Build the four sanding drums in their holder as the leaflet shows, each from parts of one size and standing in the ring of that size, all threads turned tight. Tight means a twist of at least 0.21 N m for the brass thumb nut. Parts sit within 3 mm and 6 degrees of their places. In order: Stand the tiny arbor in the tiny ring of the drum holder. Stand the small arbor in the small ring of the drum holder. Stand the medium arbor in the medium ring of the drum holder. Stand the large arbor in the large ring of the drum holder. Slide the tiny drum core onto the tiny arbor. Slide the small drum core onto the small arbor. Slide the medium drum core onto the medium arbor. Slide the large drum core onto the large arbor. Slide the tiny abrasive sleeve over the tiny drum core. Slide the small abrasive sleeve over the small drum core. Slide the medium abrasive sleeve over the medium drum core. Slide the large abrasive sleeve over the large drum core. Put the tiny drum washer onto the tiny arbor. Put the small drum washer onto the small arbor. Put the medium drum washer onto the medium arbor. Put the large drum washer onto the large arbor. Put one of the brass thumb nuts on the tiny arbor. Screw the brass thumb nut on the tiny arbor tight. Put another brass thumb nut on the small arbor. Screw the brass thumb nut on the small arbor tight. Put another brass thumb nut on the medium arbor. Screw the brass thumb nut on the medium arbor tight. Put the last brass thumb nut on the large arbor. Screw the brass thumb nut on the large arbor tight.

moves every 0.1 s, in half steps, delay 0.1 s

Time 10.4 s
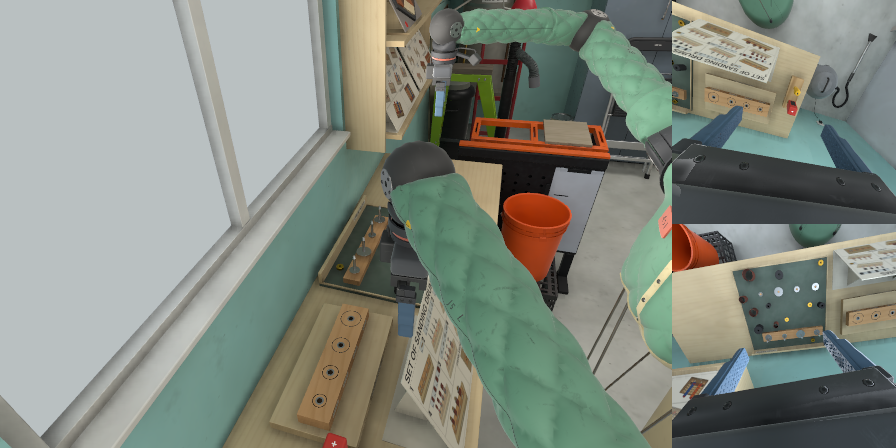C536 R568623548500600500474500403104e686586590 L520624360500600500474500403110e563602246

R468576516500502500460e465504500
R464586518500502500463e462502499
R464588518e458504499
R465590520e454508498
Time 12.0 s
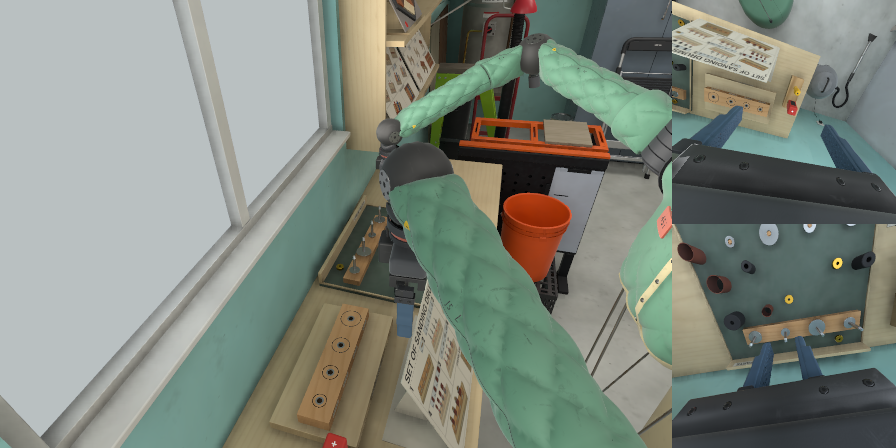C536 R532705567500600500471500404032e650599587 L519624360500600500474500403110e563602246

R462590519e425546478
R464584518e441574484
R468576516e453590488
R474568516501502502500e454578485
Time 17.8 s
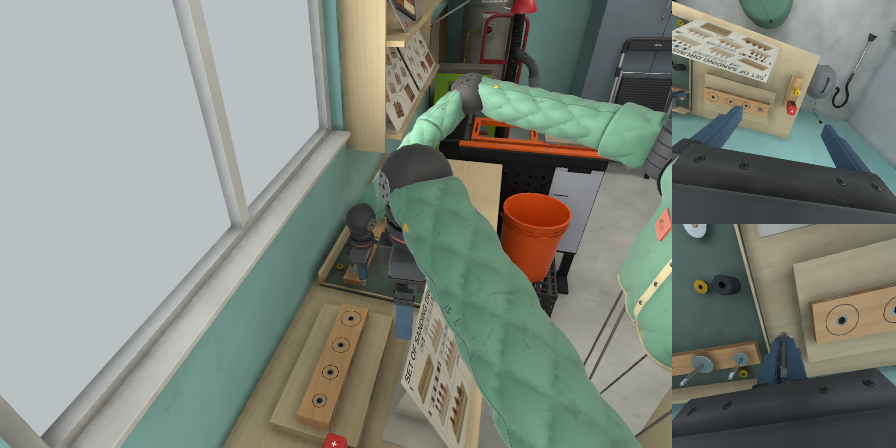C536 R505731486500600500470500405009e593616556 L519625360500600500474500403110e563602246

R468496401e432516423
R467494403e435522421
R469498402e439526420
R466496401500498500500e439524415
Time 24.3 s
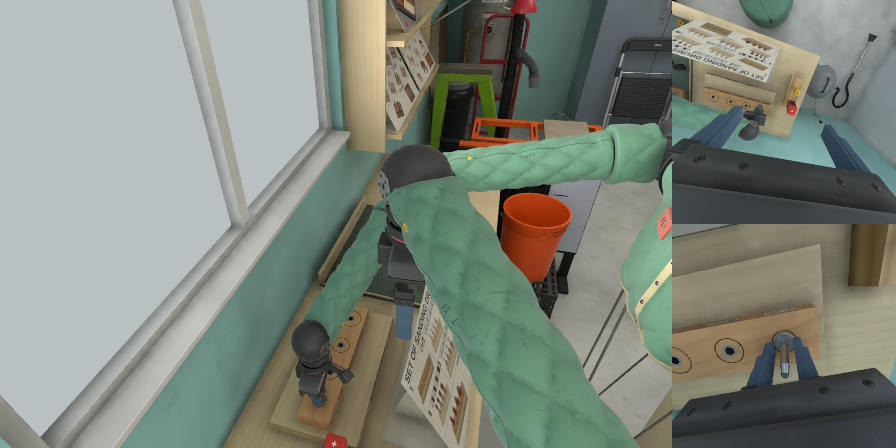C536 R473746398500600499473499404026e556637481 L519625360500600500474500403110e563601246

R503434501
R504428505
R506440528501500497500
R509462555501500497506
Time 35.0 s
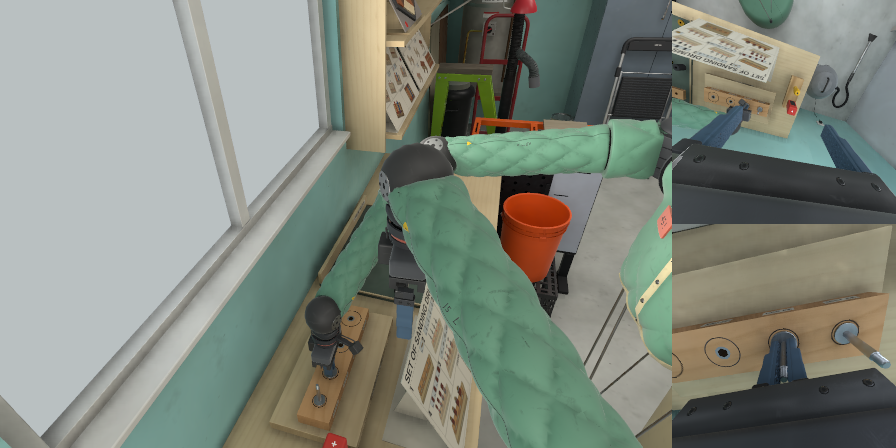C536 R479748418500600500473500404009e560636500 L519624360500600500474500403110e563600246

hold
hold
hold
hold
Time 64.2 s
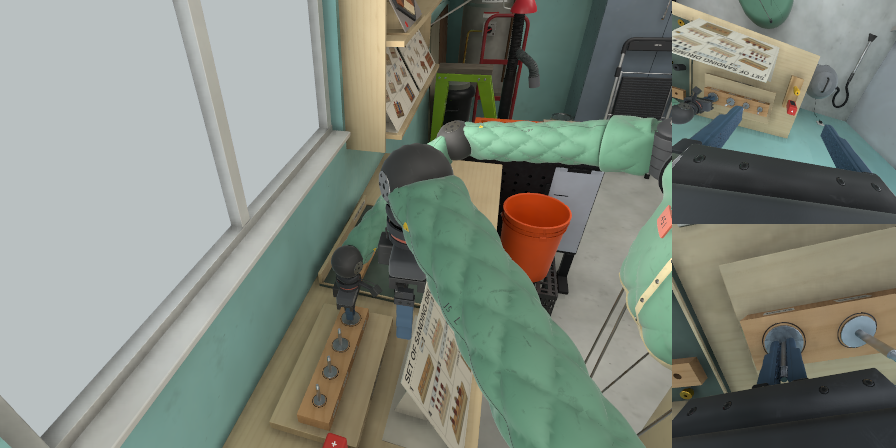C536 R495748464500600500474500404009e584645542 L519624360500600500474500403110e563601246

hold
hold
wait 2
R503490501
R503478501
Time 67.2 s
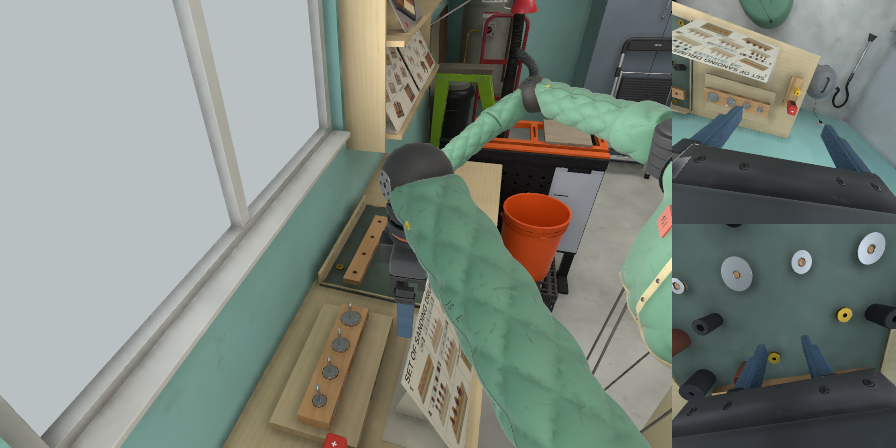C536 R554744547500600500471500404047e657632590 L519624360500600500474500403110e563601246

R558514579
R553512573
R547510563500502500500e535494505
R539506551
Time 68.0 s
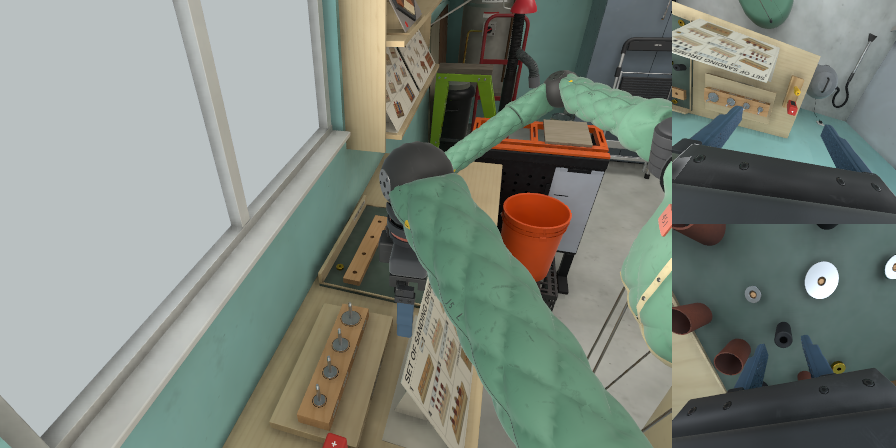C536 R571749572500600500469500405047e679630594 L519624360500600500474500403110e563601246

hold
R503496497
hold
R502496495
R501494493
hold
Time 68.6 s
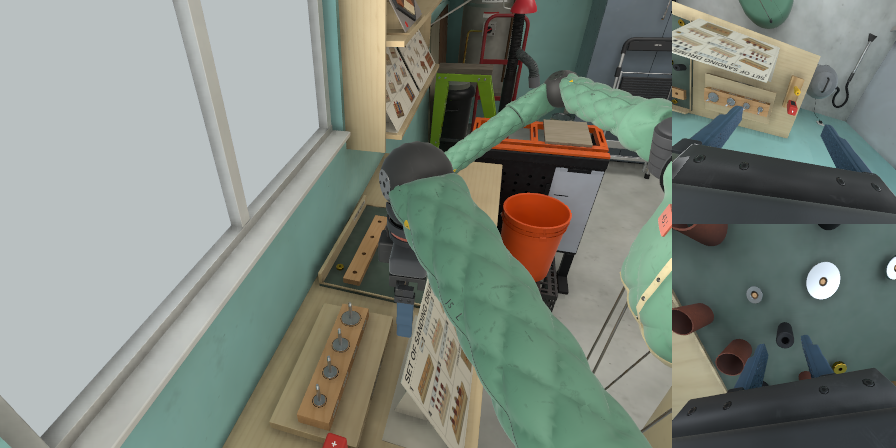C536 R572749572500600500469500405047e680630594 L519624360500600500474500403110e563601246

hold
R502510499
R502524499
R503534497
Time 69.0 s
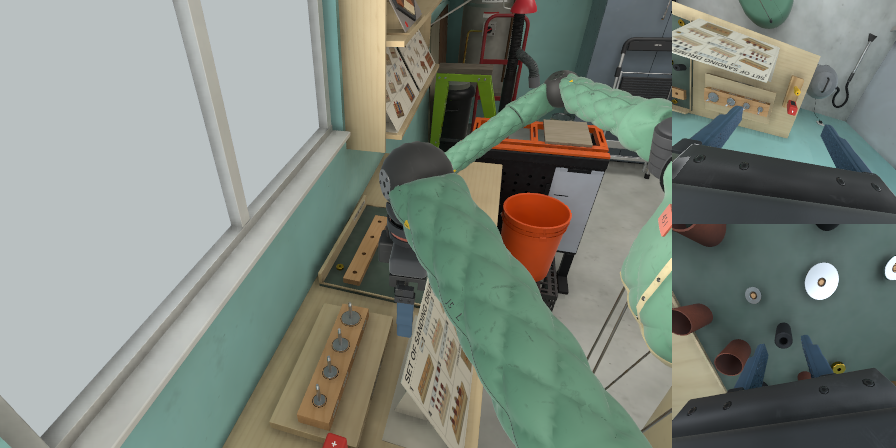C536 R571750572500600500469500405047e679631594 L519624360500600500474500403110e563601246

R501538497
R501530497
R501520497500502500500
R502506499
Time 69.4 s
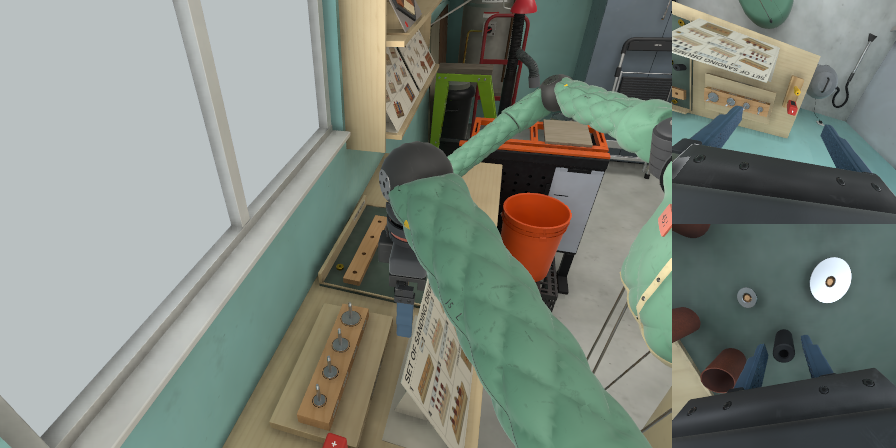C536 R572758572500600500469500405047e676634593 L519624360500600500474500403110e563601246

hold
R501496497500500500471
R501496497
hold
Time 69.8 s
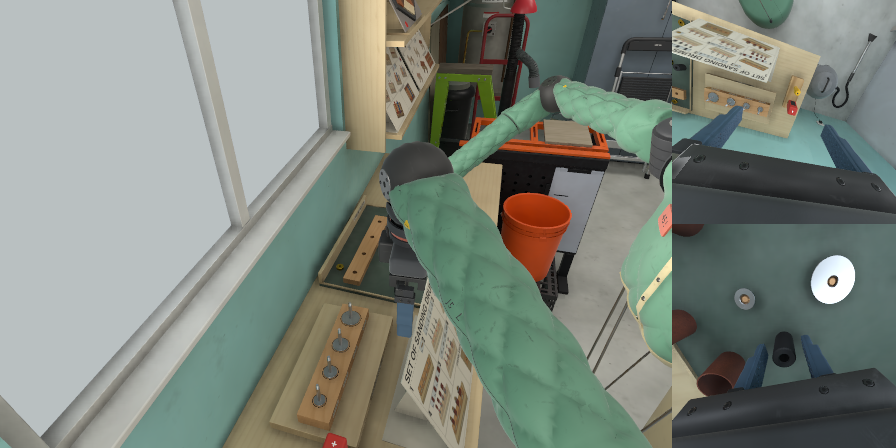C536 R572759572500600499468500405047e676634593 L519624360500600500474500403110e563601246

hold
hold
hold
hold
R501496497501500502492
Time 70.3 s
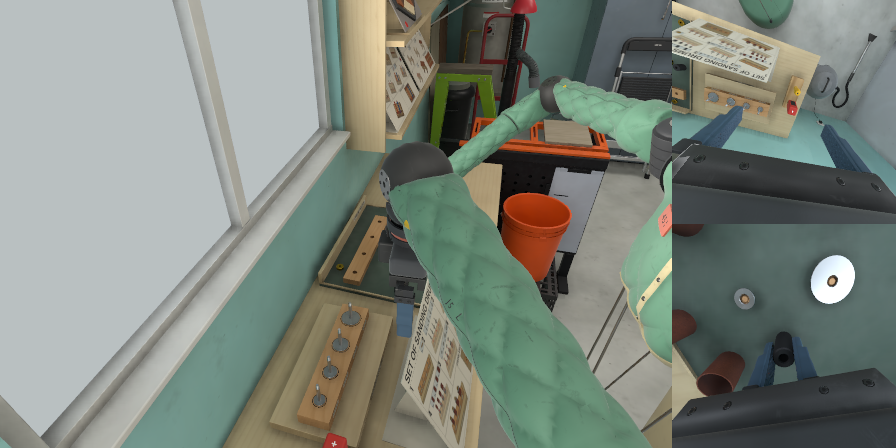C536 R572759572500600499468500405024e676634593 L519624360500600500474500403110e563601246

hold
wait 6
R500496500
hold
hold
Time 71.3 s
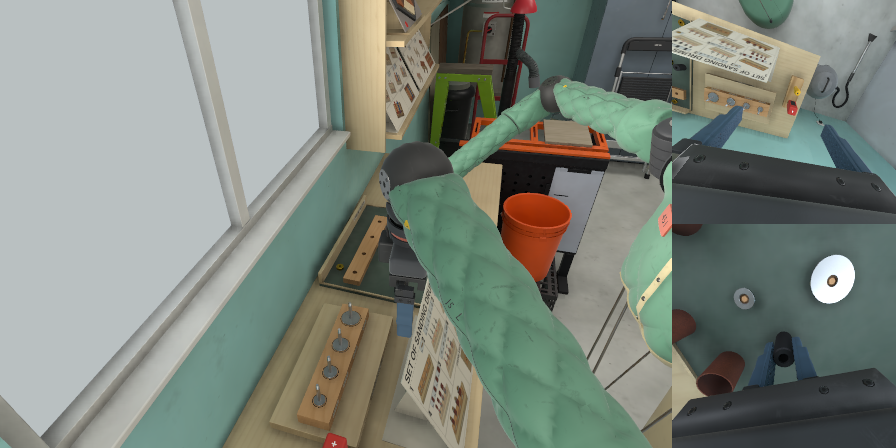C536 R571759572500600500468500405024e676634593 L519624360500600500474500403110e563601246

hold
R501490497
R500480496
R494468481
R484458463
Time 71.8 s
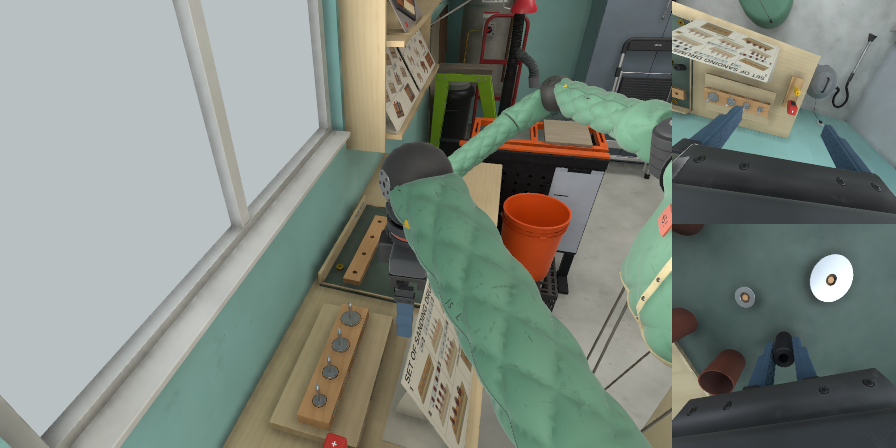C536 R571758572500600500468500405024e676634593 L519624360500600500474500403110e563601246

R470454441e455492496
R459454422
R453454411
R454458409
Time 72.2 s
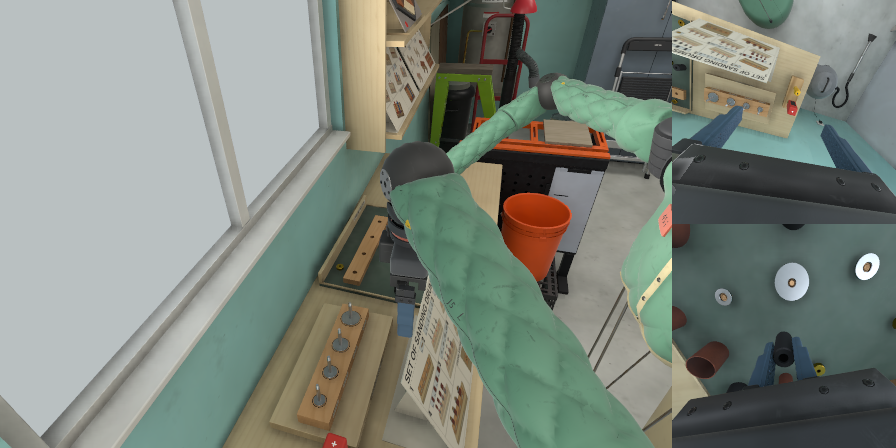C536 R565749560499600500468500405024e671632593 L519624360500600500474500403110e563601246

R451460408
R452460405e416498482
R454460409
R453460407
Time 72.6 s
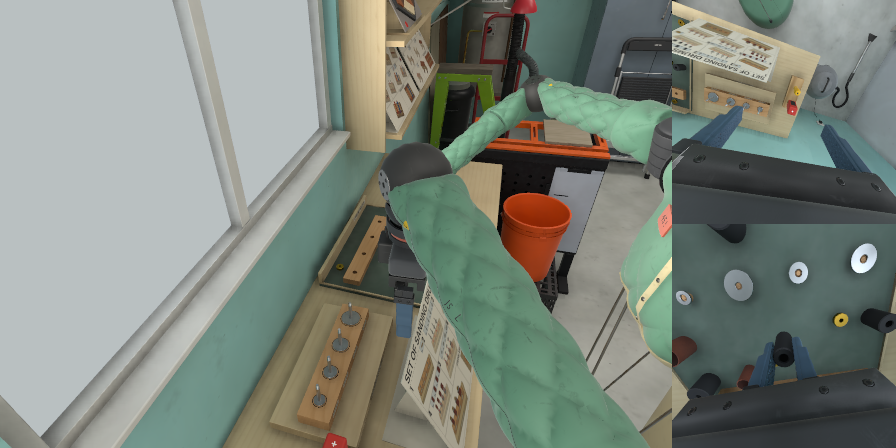C536 R554740540500600500468500405024e657631591 L519624360500600500474500403110e563601246

R453462407
R450462406
R453462407e409496466
R451462408e406496460
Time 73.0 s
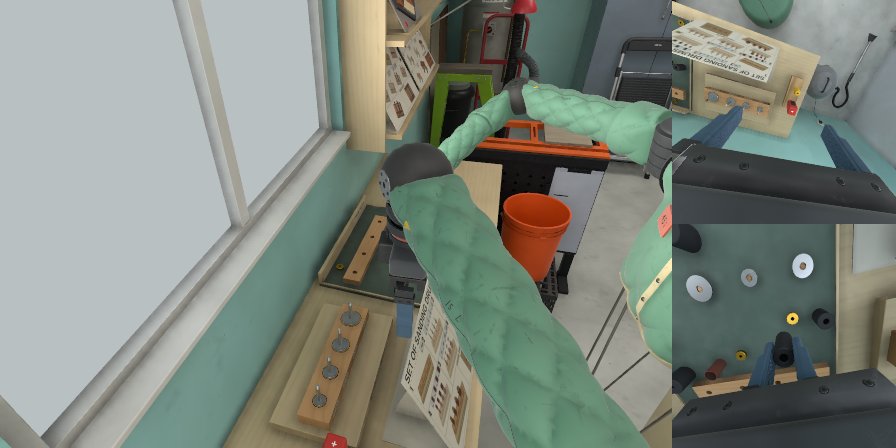C536 R543732520500600500468500405024e641631586 L519624360500600500474500403110e563601246

R451464408e407500456
R453466407e407502451
R451470408e408500448
R449474409
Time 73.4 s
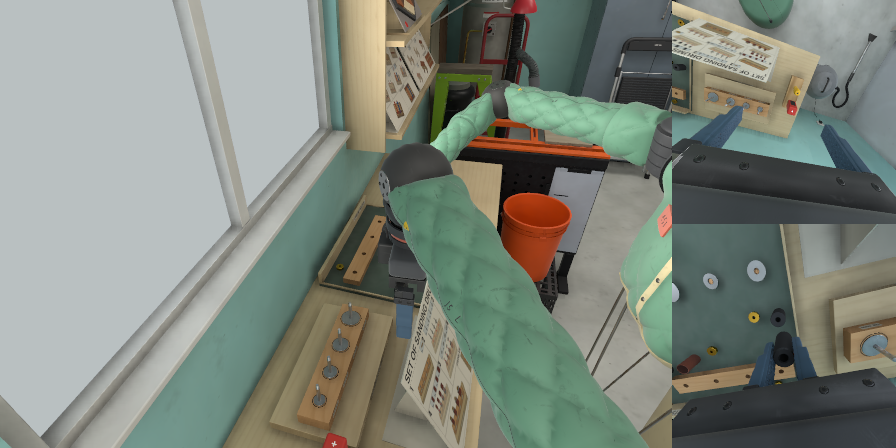C536 R532725499500600500468500405024e623630578 L519625360500600500474500403110e563601246

R448476405
R449480407
R449484407
R449488409e415504426
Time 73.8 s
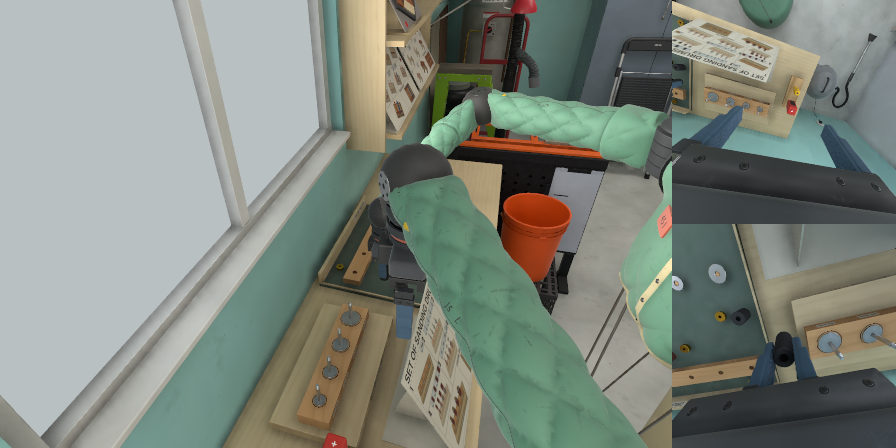C536 R520720478500600500468500405024e605630565 L519625360500600500474500403110e563601246

R448490405
R447494408
R448496409
R448496409
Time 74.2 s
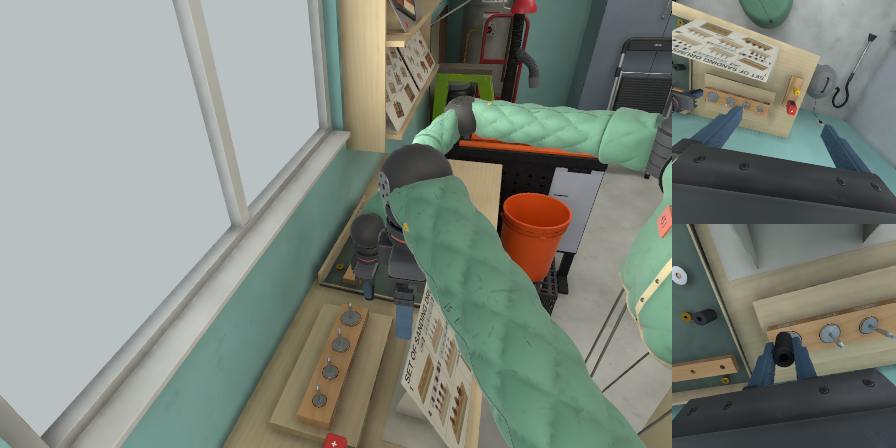C536 R507719457500600500468500405024e588630550 L519625360500600500474500403110e563601246

R449496407
R449498407
R447498408
R446496406
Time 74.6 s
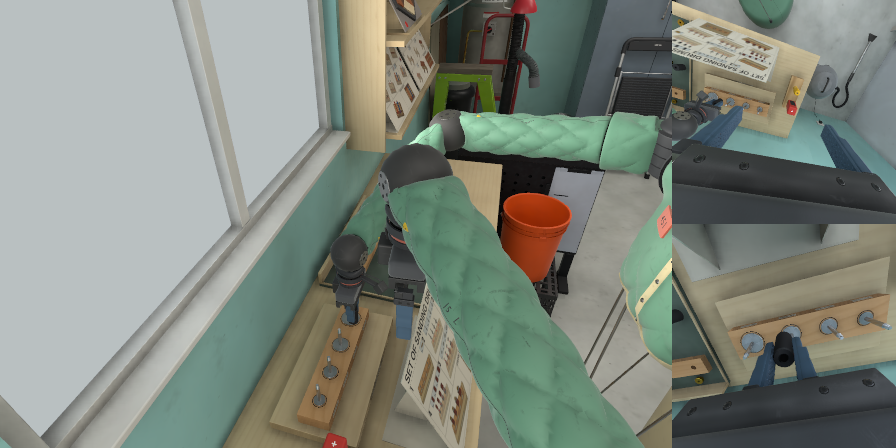C536 R495719436500600500468500405024e574633531 L519625360500600500474500403110e563600246

R449496409
R449498409
R450502410
R454506420
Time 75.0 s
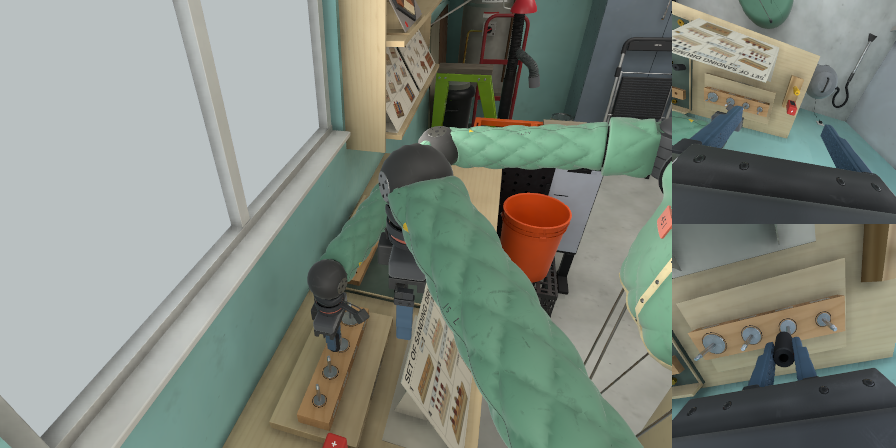C536 R483719415500600500468500405024e563635510 L519625360500600500474500403110e563600246

R462512433
R471516449
R483518470
R492516486
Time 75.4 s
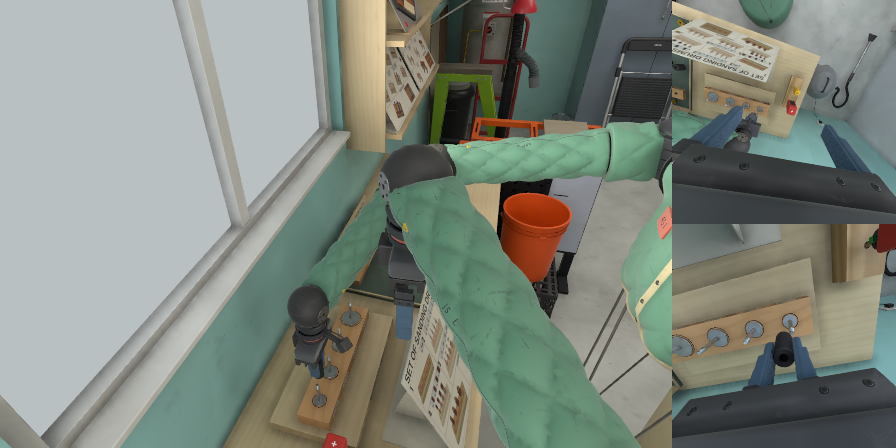C536 R473723400500600500468500405024e558639492 L519625359500600500474500403110e563600246

R498508496
hold
hold
hold
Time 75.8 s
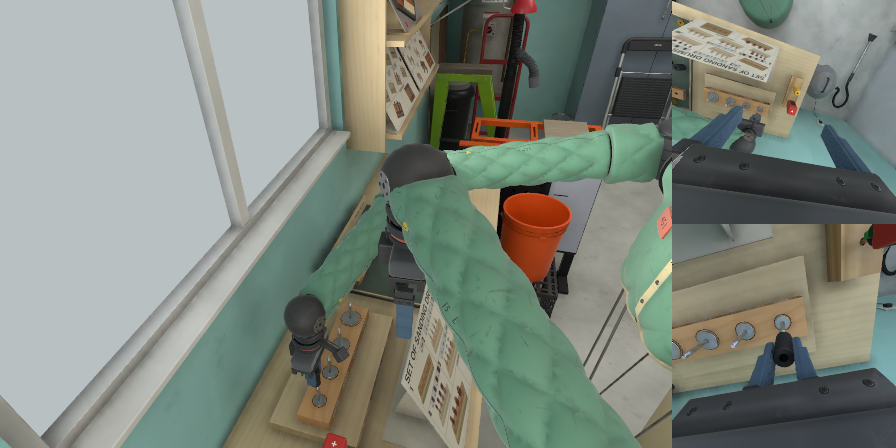C536 R472725398500600500468500405024e558640489 L519624360500600500474500403110e563600246

hold
hold
R504496505
hold
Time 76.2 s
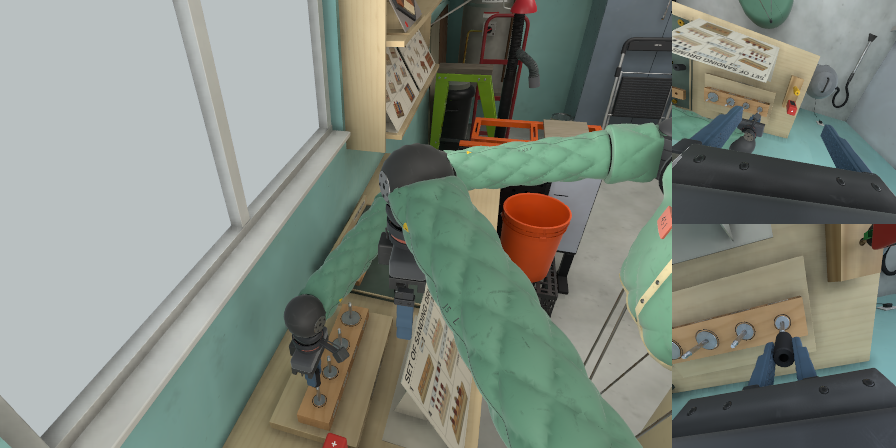C536 R472725397500600500468500405024e558640488 L519625360500600500474500403110e563600246

hold
hold
hold
R503498501
R505500502
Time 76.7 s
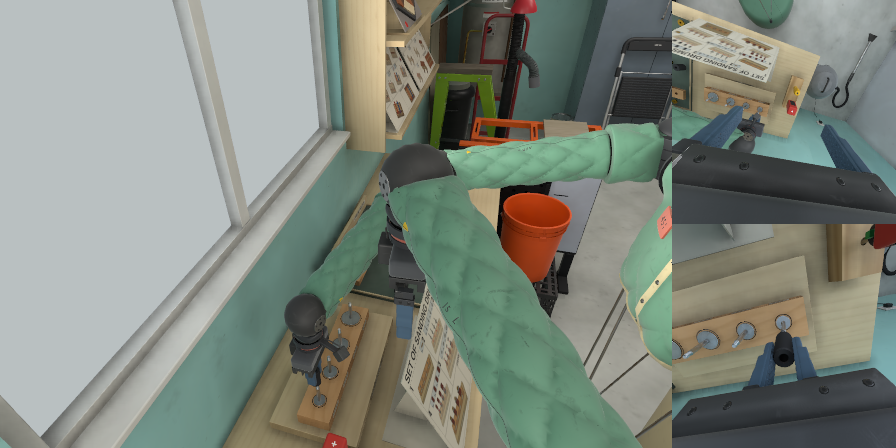C536 R472725398500600500468500405024e558640489 L519625360500600500474500403110e563600246

R507502501
R507506501
R505508502
R503508501
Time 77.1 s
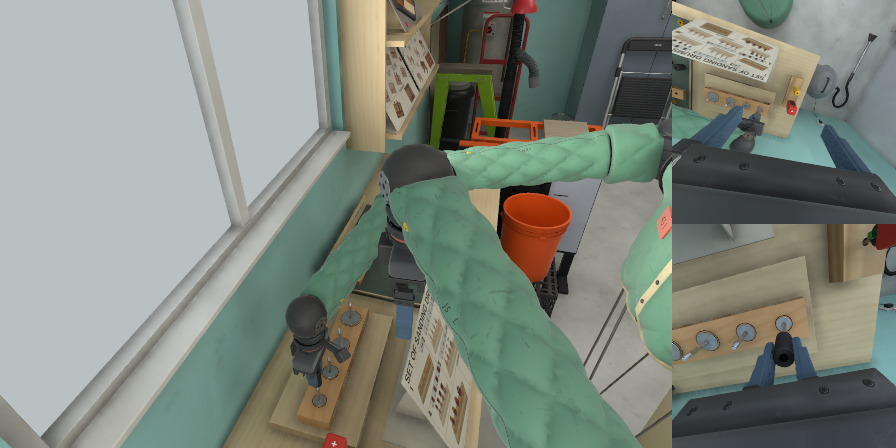C536 R473727398500600500468500405024e558641489 L519625360500600500474500403110e563600246

R503506501
R503508501
R503508501
R503508501
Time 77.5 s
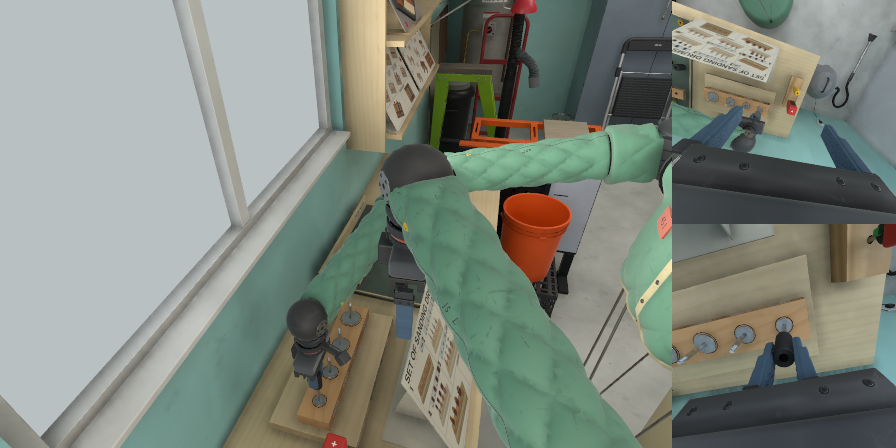C536 R473729398500600500468500405024e558642489 L519625360500600500474500403110e563600246

R503506501
R504506500
R505508502
R503510503
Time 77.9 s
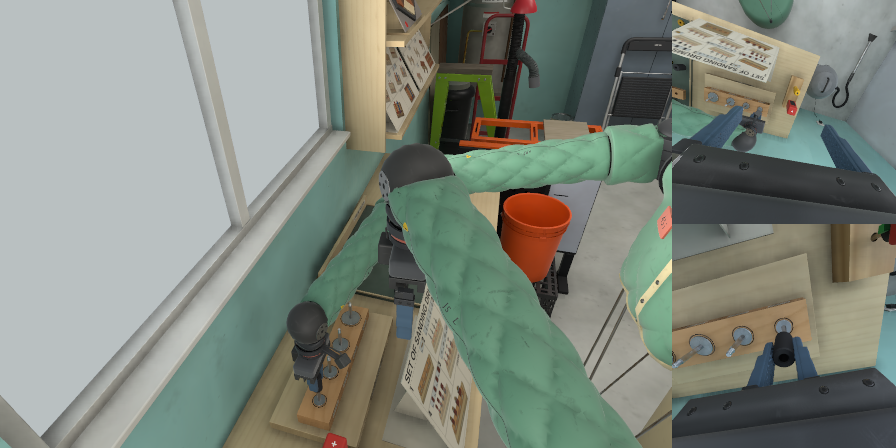C536 R473731398500600500468500405025e558644488 L519624360500600500474500403110e563600246

R501508502
R503508501
R503508503
R503506503
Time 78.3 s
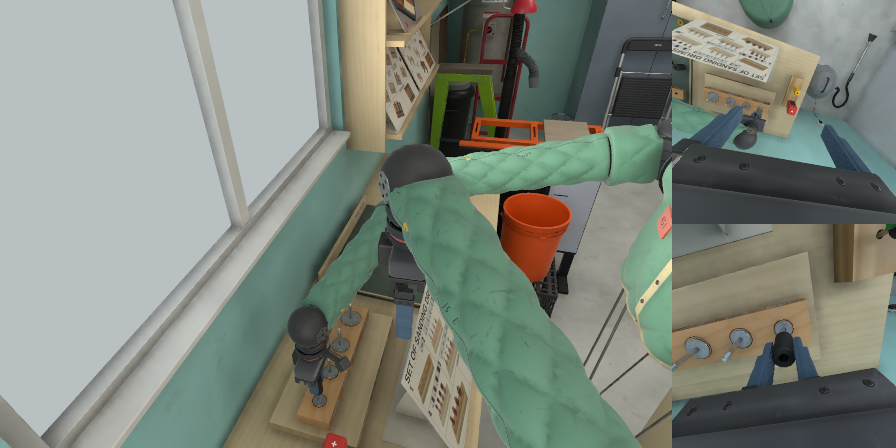C536 R473734398500600500468500405026e558645487 L519625360500600500474500403110e563600246

R503508503
R503508501
R503508501
R503506501
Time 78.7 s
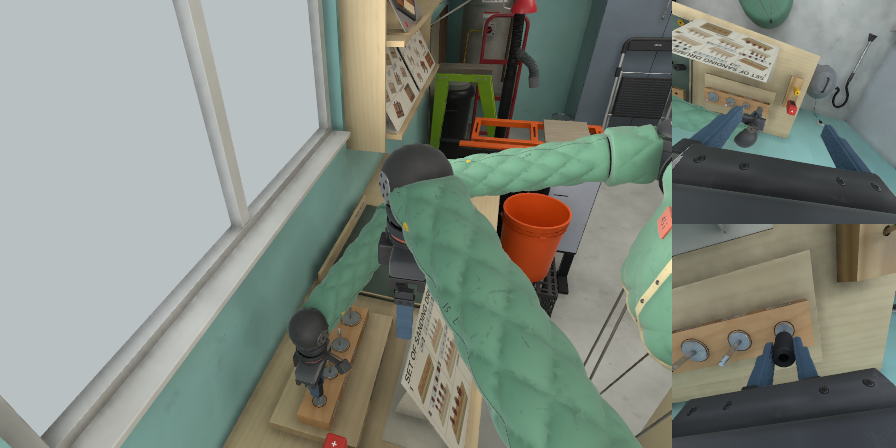C536 R473737398500600500468500405026e558647487 L519624360500600500474500403110e563600246

R503508501
R503508501
R503506503
R503506503
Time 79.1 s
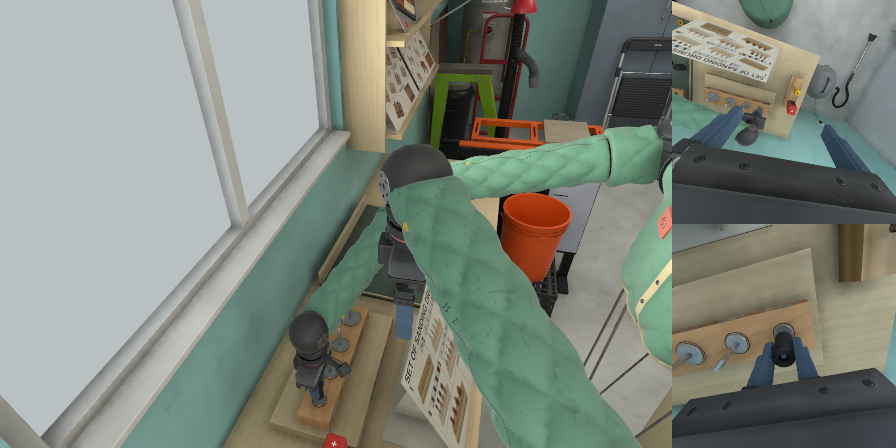C536 R473739398500600500468500405026e559648486 L519625360500600500474500403110e563600246

R503506501
R503508501
R503508501
R504508500
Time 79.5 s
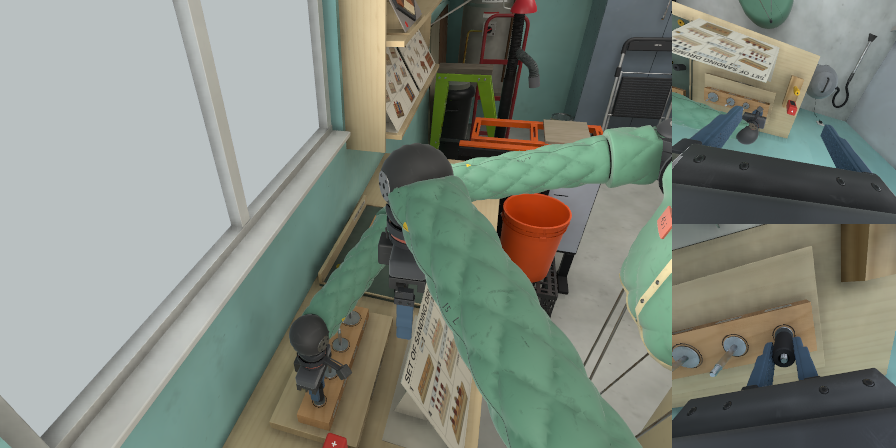C536 R473742398500600500468500405026e559649486 L519624360500600500474500403110e563600246

R504506500
R503504501
R503502501
hold
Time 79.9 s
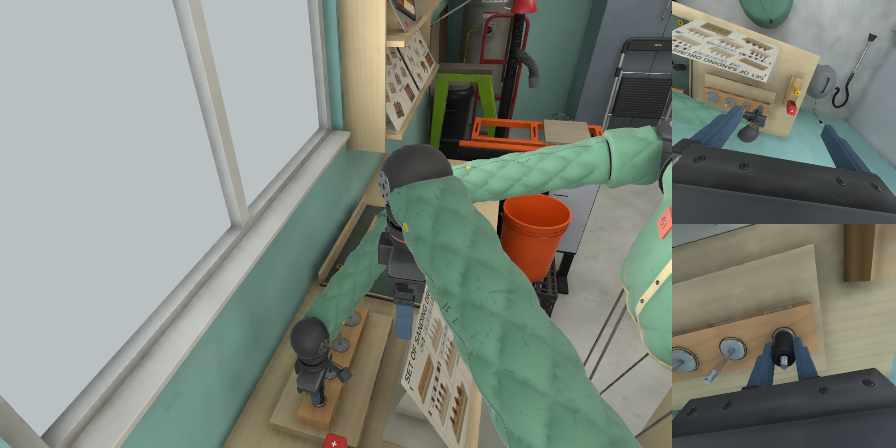C536 R473744398500600500468500405026e559650485 L519625360500600500474500403110e563600246

hold
hold
R503496501
hold
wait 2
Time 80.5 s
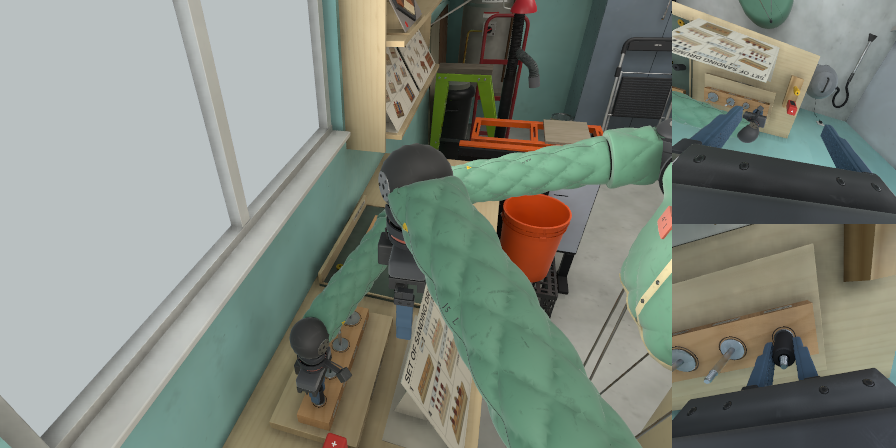C536 R473744398500600500468500405026e559651485 L519625360500600500474500403110e563600246

R505496502500500500514
hold
R503496501
hold
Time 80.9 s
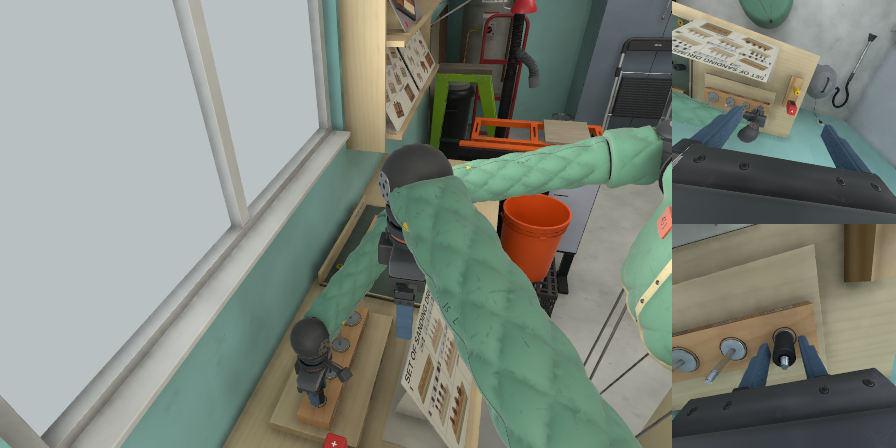C536 R473744398500600500468500405040e559650485 L519624360500600500474500403110e563600246

hold
hold
R503482501
R503464501
R503442503
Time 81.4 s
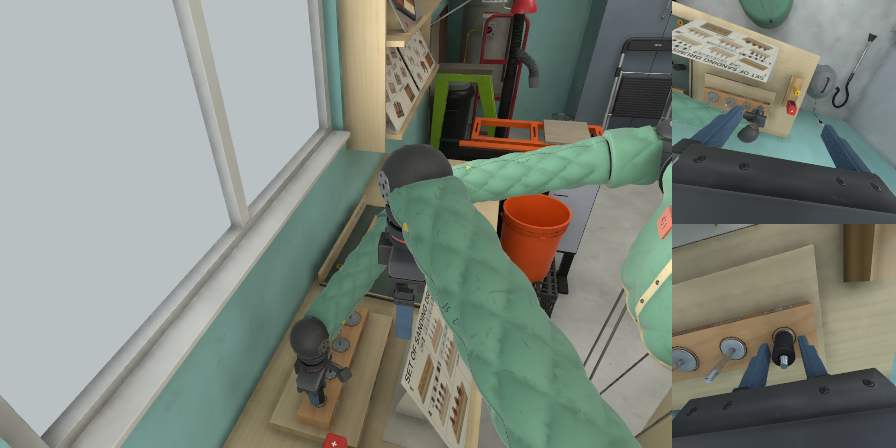C536 R473743398500600500468500405040e559650485 L519625360500600500474500403110e563600246

R505430507
R511436526
R522460551500500500514
R529474577
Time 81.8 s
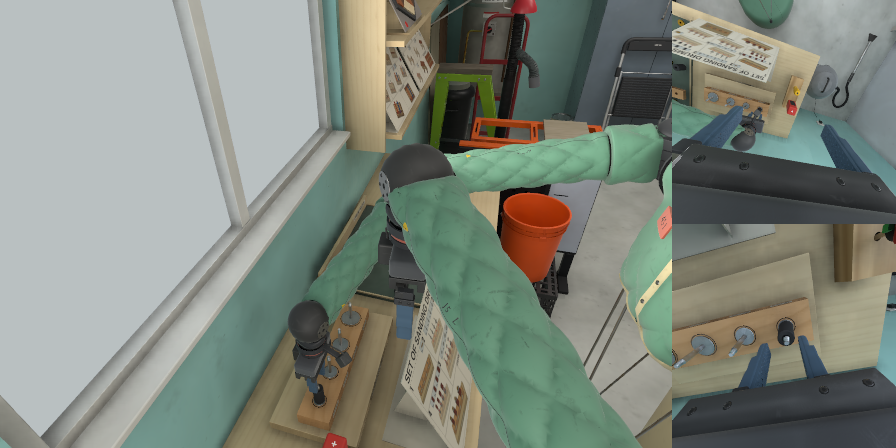C536 R474730400500600500468500405040e558643491 L519624360500600500474500403110e563600246

R536484593
R539492599
R539494599
R539496599
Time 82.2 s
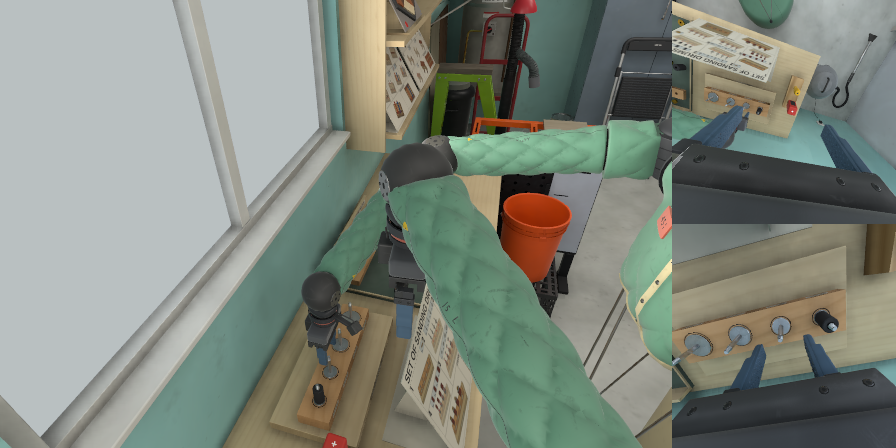C536 R480727419499600500468500405054e564639511 L519624360500600500474500403110e563600246

R539496599
R539498601
R539498601
R540500598
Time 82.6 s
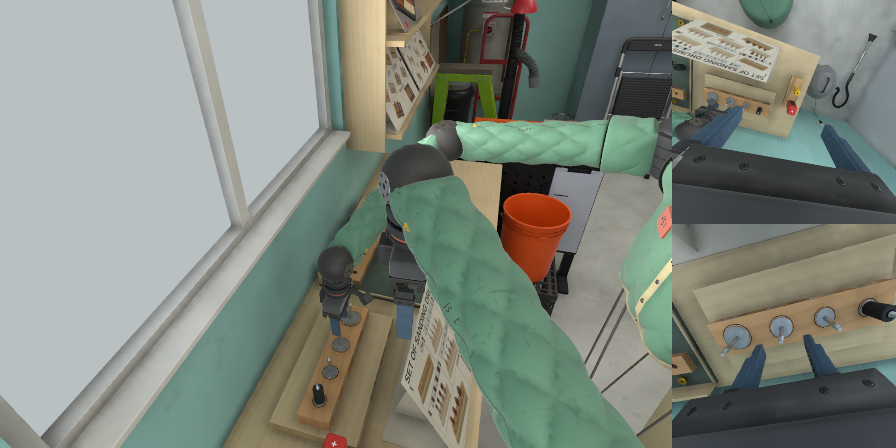C536 R489726441499600500468500405054e574638530 L519624360500600500474500403110e563600246

R541500600
R546504596
R550510594e549500557
R554516590
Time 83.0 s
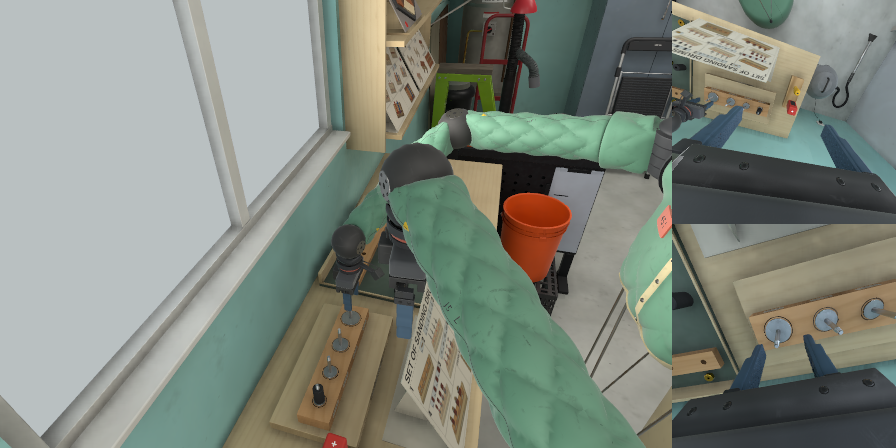C536 R497727462499600500468500405054e586637547 L519624360500600500474500403110e563600246

R557518586502498499500
R564526581
R567530573
R570536570
